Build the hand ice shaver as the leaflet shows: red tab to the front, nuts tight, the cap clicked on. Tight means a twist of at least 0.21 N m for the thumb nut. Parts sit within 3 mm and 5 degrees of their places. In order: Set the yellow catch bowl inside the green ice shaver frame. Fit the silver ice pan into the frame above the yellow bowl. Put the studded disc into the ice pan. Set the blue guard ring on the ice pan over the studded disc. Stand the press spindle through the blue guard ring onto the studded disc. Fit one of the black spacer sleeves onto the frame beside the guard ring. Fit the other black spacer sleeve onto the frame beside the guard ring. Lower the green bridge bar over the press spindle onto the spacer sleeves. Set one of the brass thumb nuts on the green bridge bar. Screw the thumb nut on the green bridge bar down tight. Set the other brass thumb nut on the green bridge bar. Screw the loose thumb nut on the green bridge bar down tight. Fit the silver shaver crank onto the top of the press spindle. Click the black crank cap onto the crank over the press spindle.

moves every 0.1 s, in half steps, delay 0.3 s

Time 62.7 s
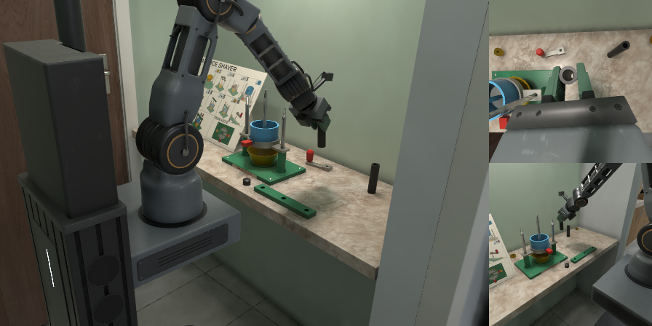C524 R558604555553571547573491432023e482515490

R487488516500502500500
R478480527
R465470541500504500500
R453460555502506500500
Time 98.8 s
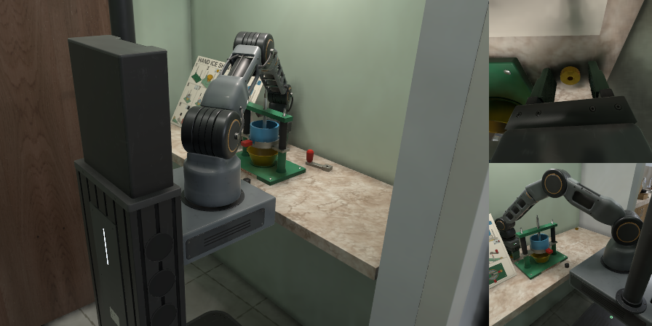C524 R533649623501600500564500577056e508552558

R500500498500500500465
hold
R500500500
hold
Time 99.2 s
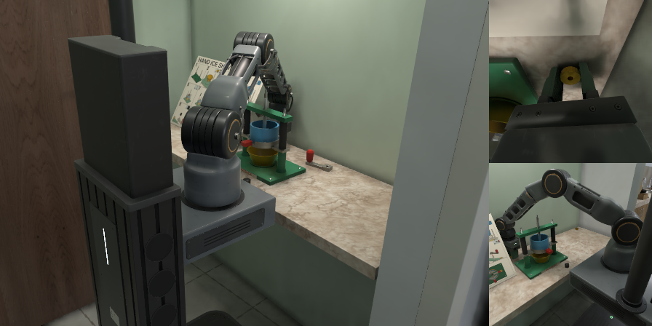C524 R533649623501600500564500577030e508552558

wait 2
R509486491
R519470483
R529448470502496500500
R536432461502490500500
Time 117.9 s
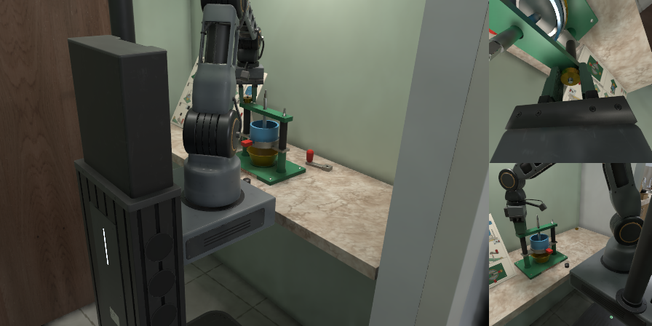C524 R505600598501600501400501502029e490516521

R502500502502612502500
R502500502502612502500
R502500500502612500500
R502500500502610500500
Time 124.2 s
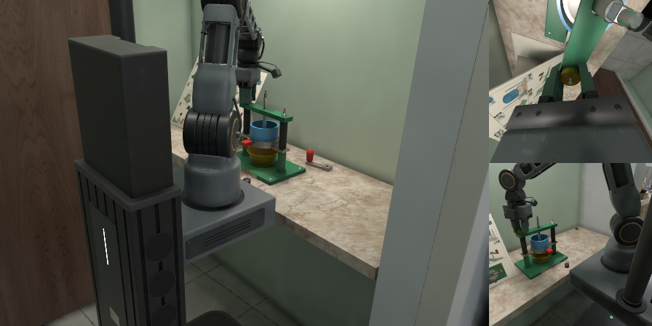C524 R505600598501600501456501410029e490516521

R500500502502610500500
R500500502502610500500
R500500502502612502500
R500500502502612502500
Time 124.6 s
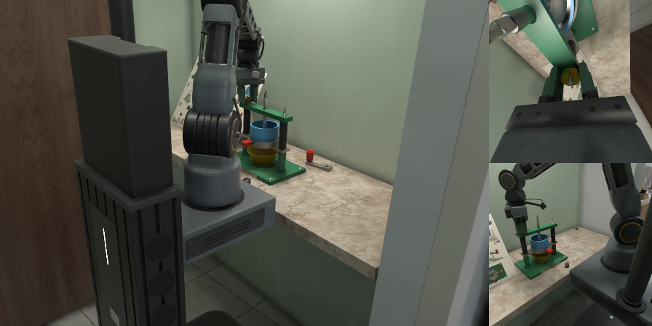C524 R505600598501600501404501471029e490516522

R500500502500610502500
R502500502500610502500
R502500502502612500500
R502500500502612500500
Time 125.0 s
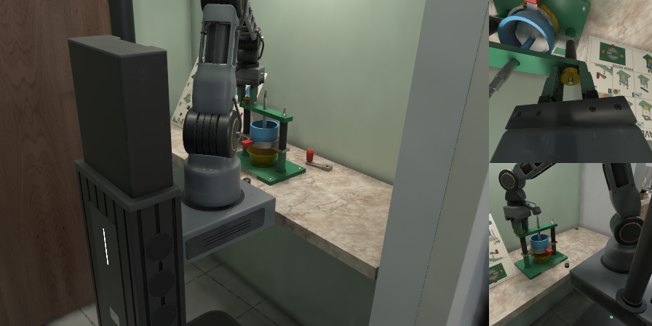C524 R505600598501600501414500552029e489516522

R502500500502610500500
R502500500502612500500
R500500500502612500500
R500500500502610500500
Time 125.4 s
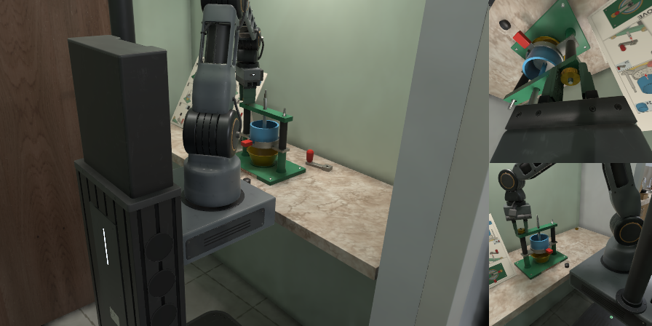C524 R505600598501600500480500598029e490516522

R500500500502610500500
R500500500502612500500
R500500500502612500500
R500500500502604500500
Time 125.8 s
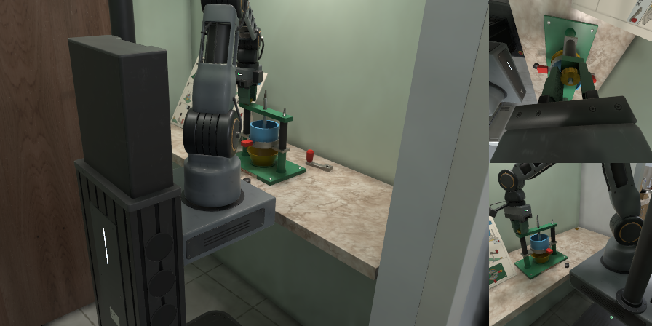C524 R505600598501600500550499587029e490516522

R500500500502564500500
R500500500500522500500
hold
hold
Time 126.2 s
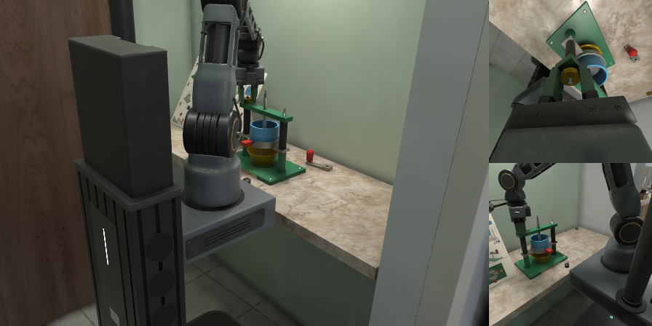C524 R505600598501600501599499513029e490516522

R500500500500500500510
hold
R500500500500502500500
R500500500500494500500
R500500500500458500500
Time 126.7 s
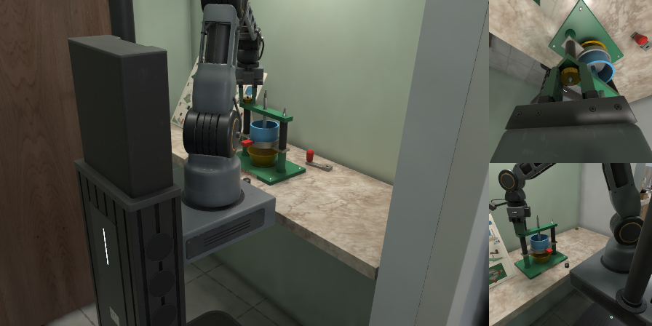C524 R505600598501600501600499503029e490516522

R500500500500418500500
R500500500500400500500
R502500500500398500500
R502500500500396498500
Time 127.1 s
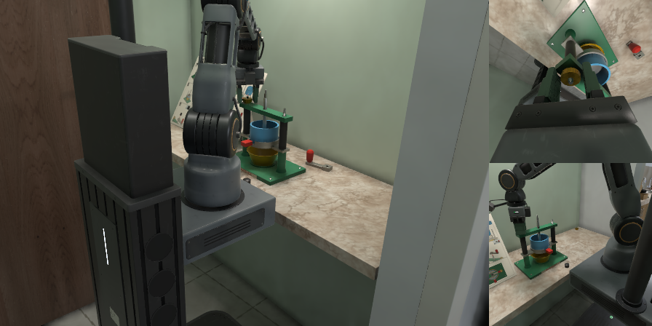C524 R505600598501600501597499524039e490516522

R500500500500396498500
R498500498498396498500
R500500498498396500500
R500500500500398500500
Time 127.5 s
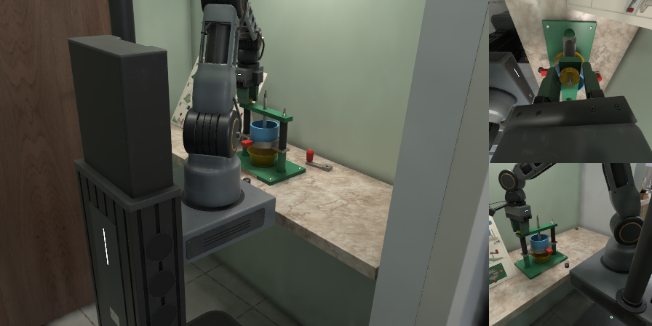C524 R505600598501600501553498585039e490516522

R500500500500398500500
R500500500500396498500
R500500500500396498500
R500500500498398500500
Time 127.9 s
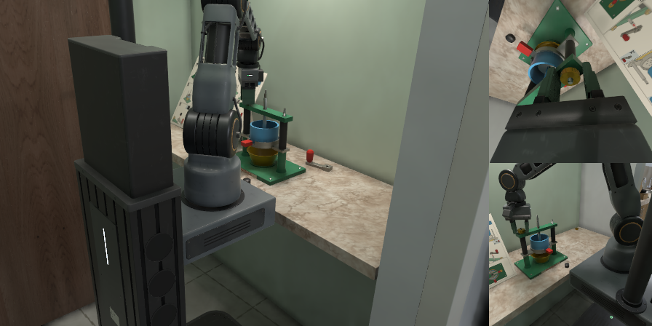C524 R505600598501600501479499598039e490516522

R500500500498396500500
R500500500500396500500
R500498500500396498500
R500498500500396498500
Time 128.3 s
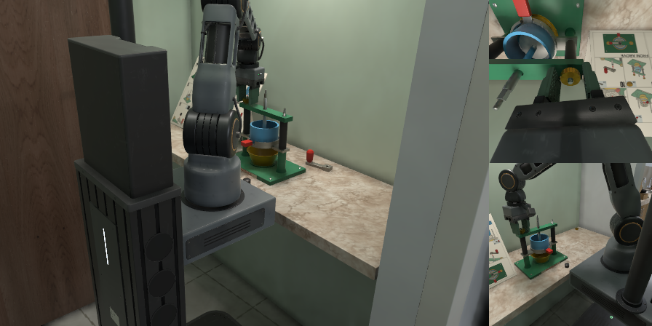C524 R505600598501600501416500555039e490516522

R500500500500398500500
R502500500500398500500
R500500500500396498500
R500500500500396498500
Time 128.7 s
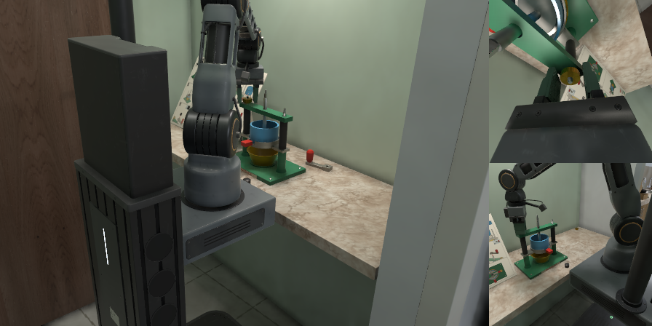C524 R505600598501600501402501480039e490516522

R500500500498396498500
R500500500498396498500
R500500500500398500500
R500500498500398500500
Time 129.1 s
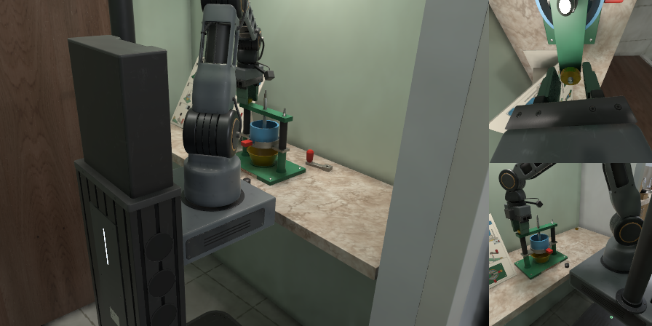C524 R505600598500600501444501417039e490516521

R500500500500398500500
R500500500500396498500
R500500500500396498500
R500500500500396500500
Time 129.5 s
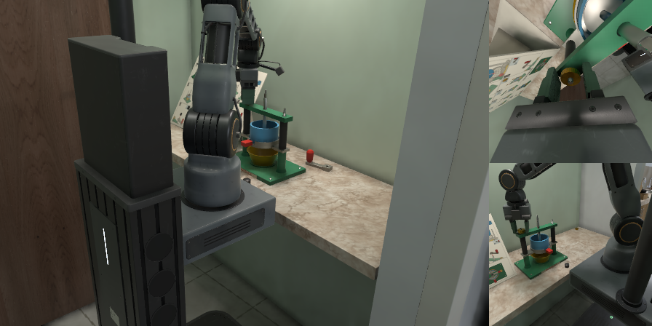C524 R505600598500600501508501400039e490516522

R500500500498404500461
R500500500500440498500
R500500500500486500500
R500500500500544500500
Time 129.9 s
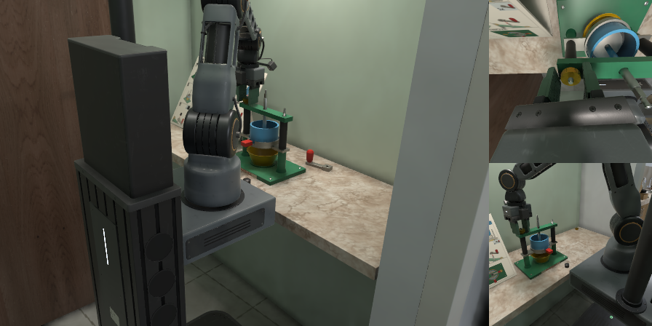C524 R505600598500600501581500441039e490516522

R502500500500588500500
R500500500502606500500
R500500500502610502500
R500500500502612502500
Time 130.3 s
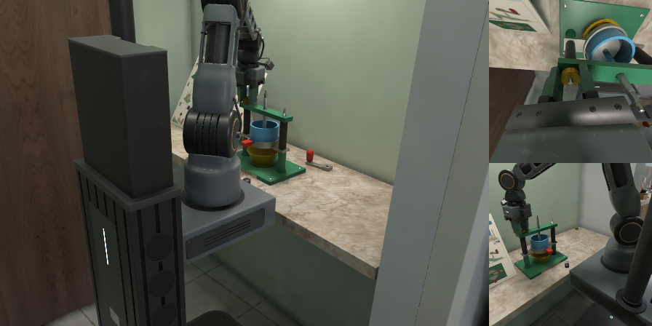C524 R505600598501600501578500437030e490516522

R500500500500612502500
R500500500500612500500
R500500500502610500500
R500500500502610500500
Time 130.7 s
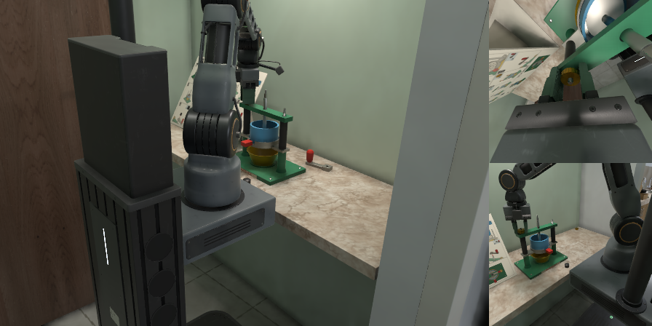C524 R505600598501600501506501400029e490516522

R500500502502610502500
R500500502502612502500
R500500502502612500500
R500500502500610500500
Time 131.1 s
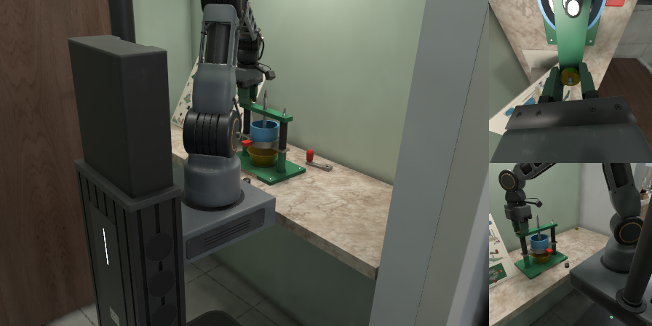C524 R505600598501600501439501421029e490516522

R500500502500610502500
R500500502502610502500
R500500502502612500500
R500500502502612500500
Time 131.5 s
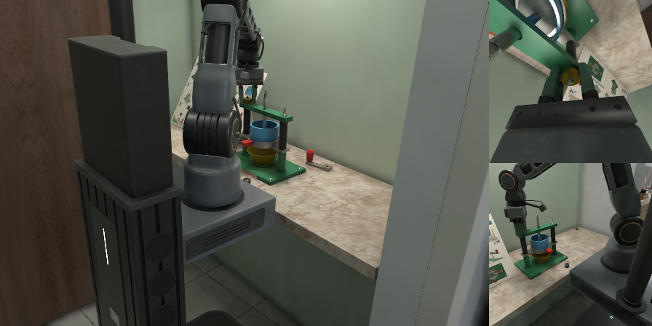C524 R505600598501600501400501492029e490516522

R500500502502610502500
R502500500502610502500
R502500500502612502500
R502500500502612500500
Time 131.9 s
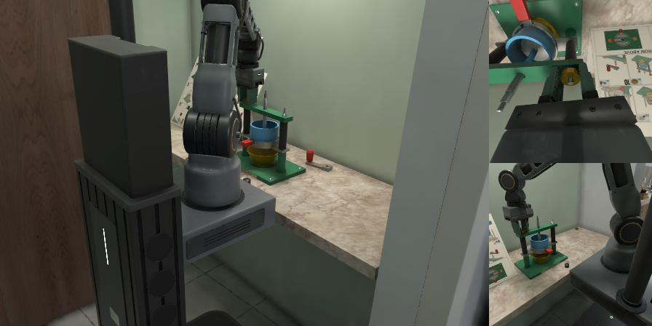C524 R505601598501600501434500575029e489516522

R500500500502610500500
R500500500502610500500
R500500500502610500500
R500500500502610500500
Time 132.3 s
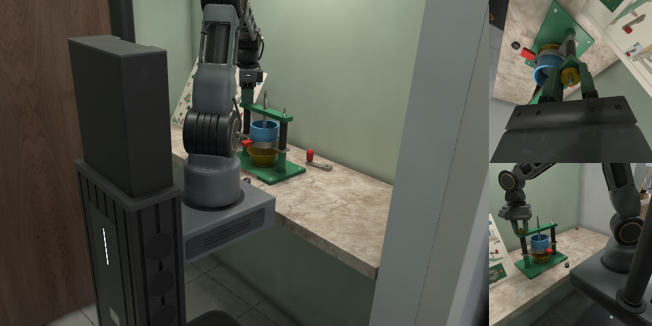C524 R505601598501600500511500599029e490516522

R500500500502612500500
R500500500502612500500
R500500500502604500500
R500500500500566500500
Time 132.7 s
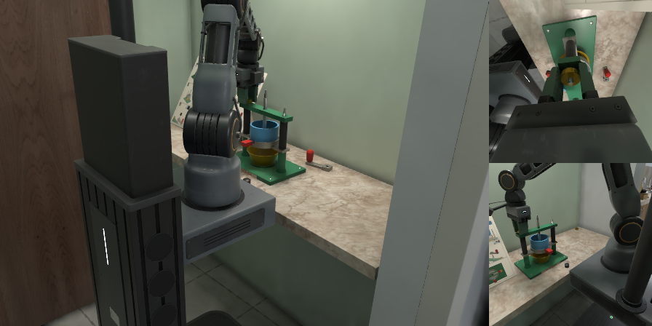C524 R505601598501600500580499559029e490516522

hold
hold
hold
R500500500500502500510
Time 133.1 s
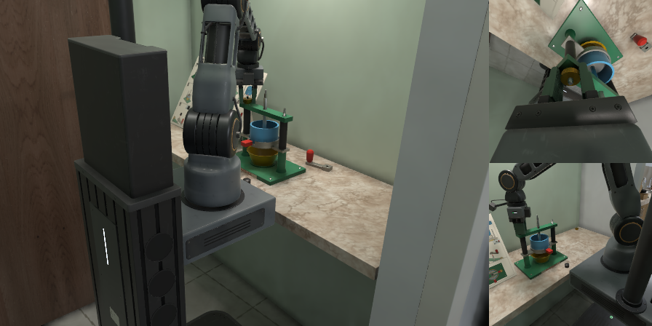C524 R505601598501600500600499504029e490516522

hold
hold
R500500500500494500500
R500500500500458500500
R500500500500420500500
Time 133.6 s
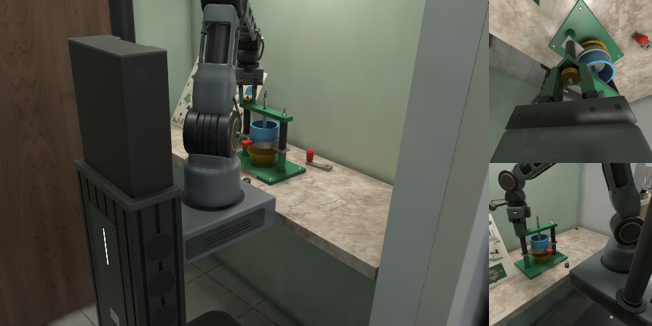C524 R505601598501600500600499503029e490516522

R500500500500402500500
R502498500500400500500
R502498500500400500500
R500500500500400500500
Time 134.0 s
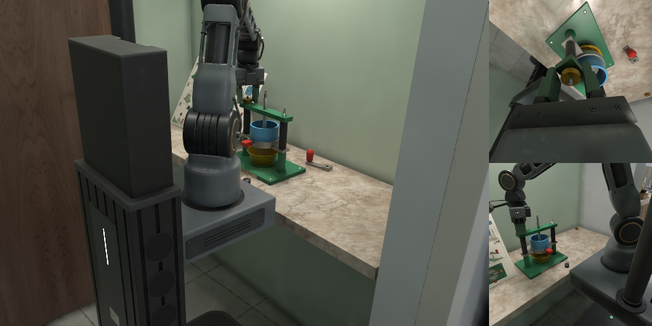C524 R505601598501600501594499533039e490516522

R500500500500398498500
R500500500500398498500
R500498498498398500500
R500500498498398500500
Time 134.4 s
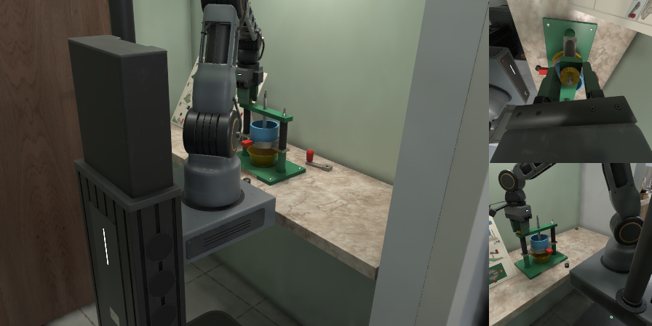C524 R505600598501600501555499584039e490516522

R500500500500398500500
R500500500500400498500
R500498500500400498500
R500500500500406500461
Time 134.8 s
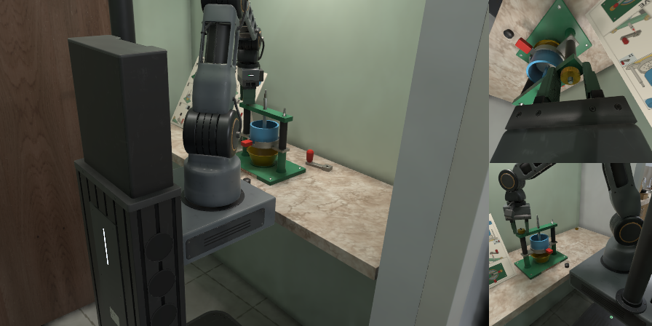C524 R505600598501600501472500596039e490516522

R500500500500440500500
R500500500500486500500
R500500500500540500500
R500500500500580500500
